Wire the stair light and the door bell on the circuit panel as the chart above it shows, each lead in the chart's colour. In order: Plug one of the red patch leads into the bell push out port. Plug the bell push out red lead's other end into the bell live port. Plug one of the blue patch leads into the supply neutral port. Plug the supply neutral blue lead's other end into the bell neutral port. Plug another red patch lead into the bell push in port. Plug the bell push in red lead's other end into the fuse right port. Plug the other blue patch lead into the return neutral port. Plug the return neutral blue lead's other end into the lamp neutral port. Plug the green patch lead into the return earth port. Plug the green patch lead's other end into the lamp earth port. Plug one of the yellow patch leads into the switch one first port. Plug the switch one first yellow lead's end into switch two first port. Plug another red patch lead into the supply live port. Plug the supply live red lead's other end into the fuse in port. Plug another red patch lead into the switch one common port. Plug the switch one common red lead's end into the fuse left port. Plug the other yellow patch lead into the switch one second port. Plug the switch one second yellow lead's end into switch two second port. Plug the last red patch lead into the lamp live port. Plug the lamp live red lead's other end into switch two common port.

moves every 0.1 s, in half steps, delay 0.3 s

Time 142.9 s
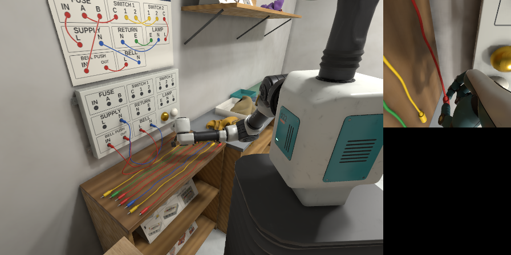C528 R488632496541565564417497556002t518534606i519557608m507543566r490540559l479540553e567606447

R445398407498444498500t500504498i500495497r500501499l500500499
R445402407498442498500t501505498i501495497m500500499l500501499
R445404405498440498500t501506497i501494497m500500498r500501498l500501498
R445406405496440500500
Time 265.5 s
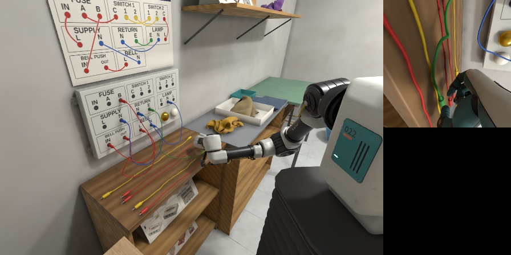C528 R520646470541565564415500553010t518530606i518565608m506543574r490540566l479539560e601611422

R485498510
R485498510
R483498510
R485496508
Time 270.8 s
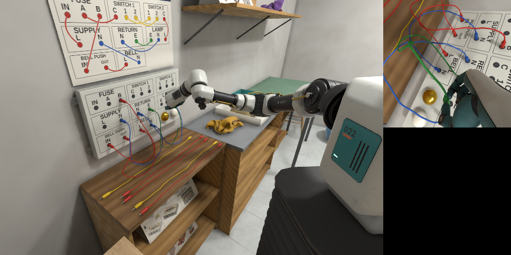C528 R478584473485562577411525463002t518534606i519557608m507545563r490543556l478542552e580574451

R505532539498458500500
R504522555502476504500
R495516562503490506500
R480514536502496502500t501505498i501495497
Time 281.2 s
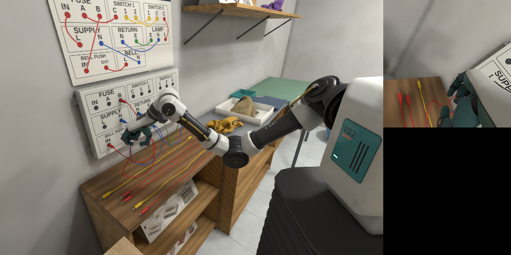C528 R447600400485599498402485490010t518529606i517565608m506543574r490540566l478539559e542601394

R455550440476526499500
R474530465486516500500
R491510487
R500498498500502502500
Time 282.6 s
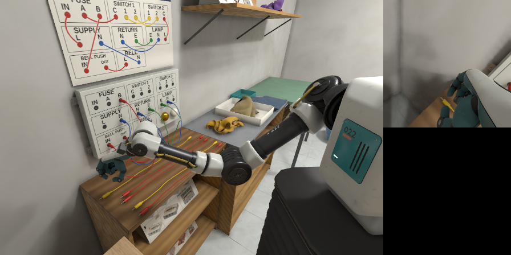C528 R430619377483595474404490527010t518529606i517565608m506543574r490540566l478539559e537599374

B515488490
B523482485
B524480484
B519485488
B508494495
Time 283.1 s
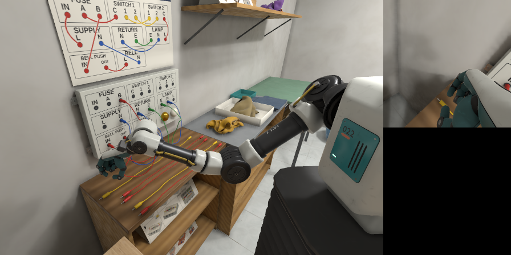C528 R427618383482595474405490529010t518529606i517565608m506543574r490540566l478539559e533599380

hold
hold
hold
hold
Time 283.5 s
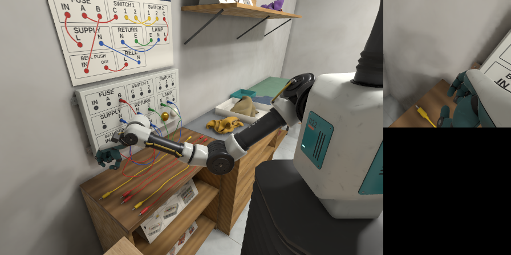C528 R419620396483595474405491532010t518529606i517565608m506543574r490540566l478539559e529599385

hold
hold
hold
hold
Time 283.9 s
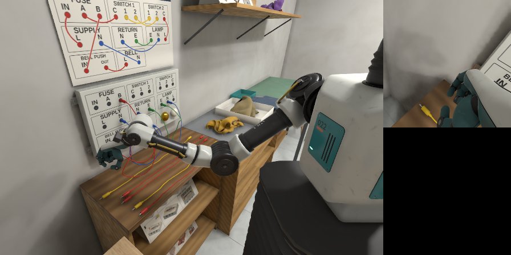C528 R422619394482595474406490531010t518529606i517565608m506543574r490540566l478539559e529599385

hold
hold
R515498490496502500500
R533500480492504499500
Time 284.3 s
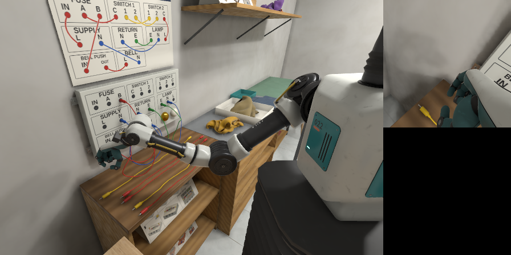C528 R421618394482595474406490531010t518529606i517565608m506543574r490540566l478539559e529599385

R554506470486508498500
R570514466480510498500
R588530470474514499500
R596546475470518498500
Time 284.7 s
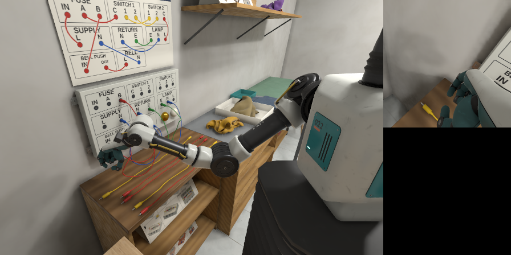C528 R424619392482594472406492533010t518529606i517565608m506543574r490540566l478539559e531601384

R573572478473528503500
R534590484481534508500
R474582499493530509500
R426560515503520506500
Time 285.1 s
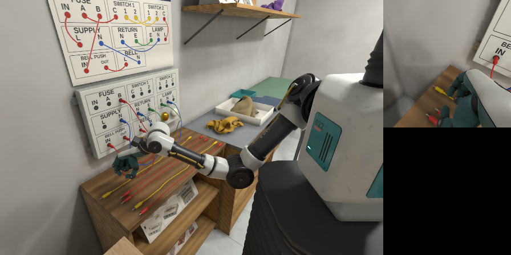C528 R440625386479589459410498543010t518529606i517565608m506543574r490540566l478539559e546613382

R408532531505510505500
R419518541
R437504541
R456496535
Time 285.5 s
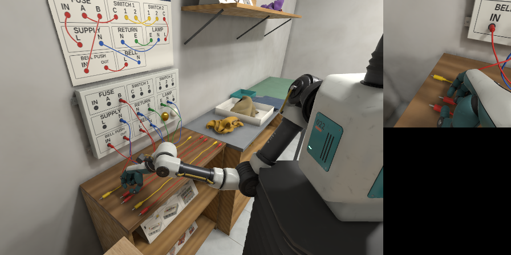C528 R435642386466584459420497560010t518529606i517565608m506543574r490540566l478539559e548613379

R477492521500500500500
hold
hold
hold
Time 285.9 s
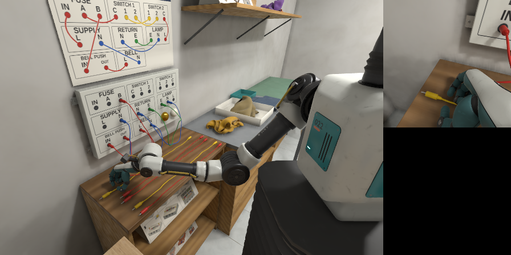C528 R423644393465584459421497561010t518529606i517565608m506543574r490540566l478539559e539608384

hold
R490504483
R479510469
R474514463
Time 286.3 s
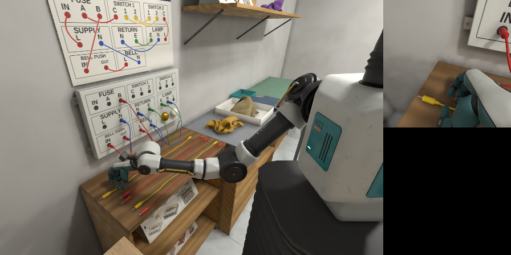C528 R422643395465584459421497561010t518529606i517565608m506543574r490540566l478539559e538607385

R477518469500502500500
R487520476
R493518487
R500510496
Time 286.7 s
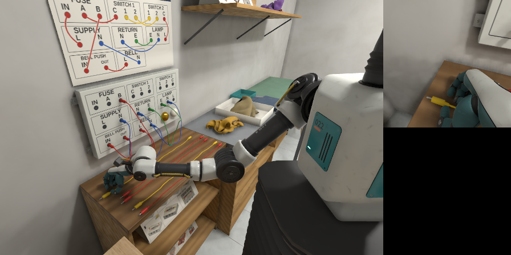C528 R417647389465584459421497561010t518529606i517565608m506543574r490540566l478539559e533603381

hold
hold
R502500498
Rt499501501i500498500
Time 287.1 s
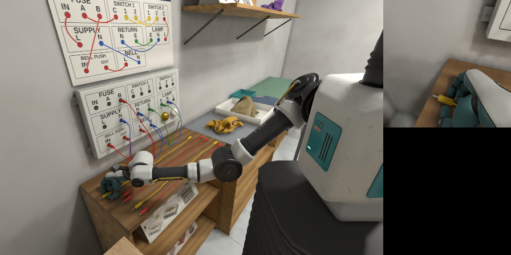C528 R416649387465584459421497561010t518530606i517565608m506543574r490540566l478539559e532602380

Rt499504501i501495500
Ri501495500
Rt499504500i501495500
Ri500495500
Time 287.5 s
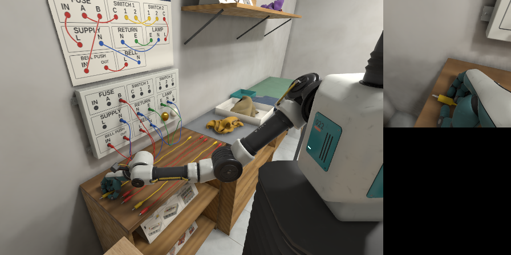C528 R416649387465584459421497561009t518530606i518564608m506543574r490540566l478539559e532602380

Rt499502500i500495500
Rt499498500i500499499
Rt500502499i501496498m500500499r500500499
Rt500505498i501494497m500500497r500500497l501500497
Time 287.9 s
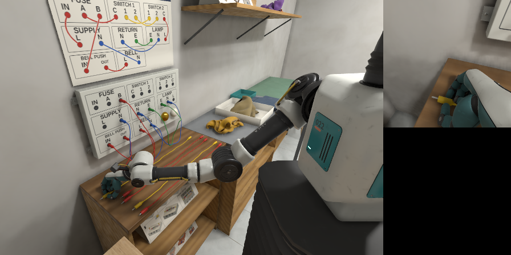C528 R416649387465584459421497561002t518534606i518558609m506543574r490540566l478539559e532602380

Rt500506498i501493497
Rm500500497r500500497
R502486498i501494497m500500497r500500497l501500497
R502468498m500500497
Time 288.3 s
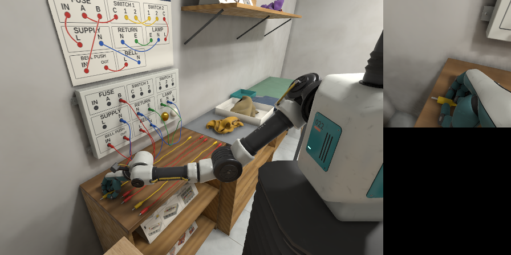C528 R416649387465584459421497561001t519534606i519556608m507543572r490540564l479539558e532602380

R502440498m500500497r500500497
R504416498t500503499i501496499m500500497r500500497l500500498
R512392499t500502499i501497499m500500497r499501498l500501499
R524374501m500501499
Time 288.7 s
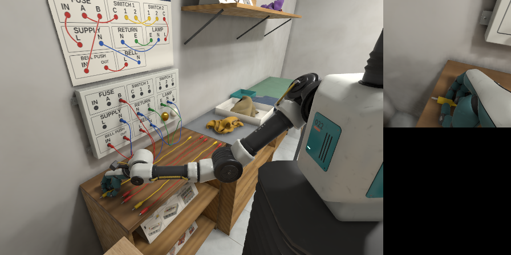C528 R416646387465584459421497562001t518534606i519556608m507544569r491540561l480539555e532602380

R535364508502506500500r499502500l500501500
R544362517504512500500t500504498i500496497
R551366528504522500500i500495497m500500499r500501499l500501499
R558372539504532500500t500505498m500500498r500501498
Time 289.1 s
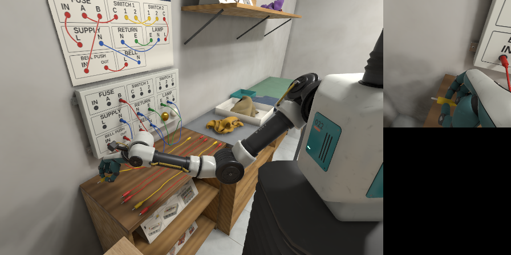C528 R419624388464584460422497562002t518534607i519556608m507544566r490541559l479540553e534603380

R563380550506542501500t500506497i501494497l500501498
R568388558508550501500t500507497i501493497m500501498r500501498
R571400563510554499500
R573408567510558499500
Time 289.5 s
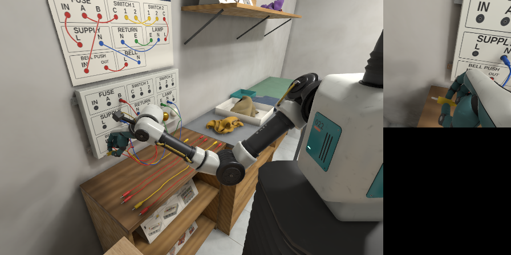C528 R429599395457585469434494575002t518534606i519556608m507544565r490542558l478541552e534603378

R572416573512560501500
R568426575512562501500
R561438578512562499500
R555448581510562499500
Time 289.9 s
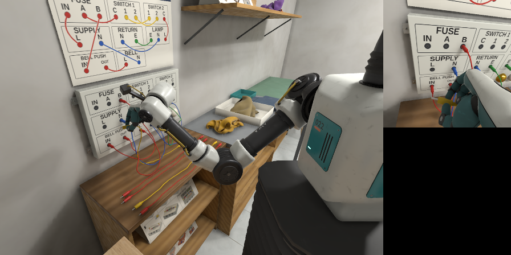C528 R445578411449586495471488595002t517534606i519556608m507545563r490543556l478542551e529599375

R546460586510562499500
R538470591512562499500
R525482598512560497500
R512492602510560497500t501505498i501495498
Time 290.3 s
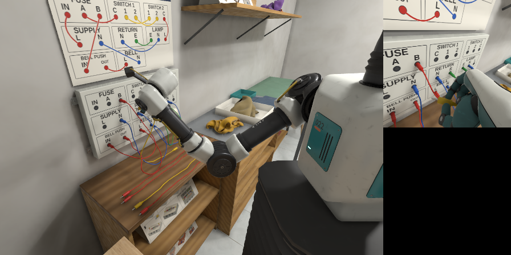C528 R455568426451585519508482598002t517534606i519556608m507545563r490543556l478542551e526595379

R496502600506554497500t501503498i501497498m500499501r500500501l500500501
R479508594502542498500m500499502
R467510573500526498500t500504498i501496497r500499502l501499502
R464510550i501495497r500500501l501499501
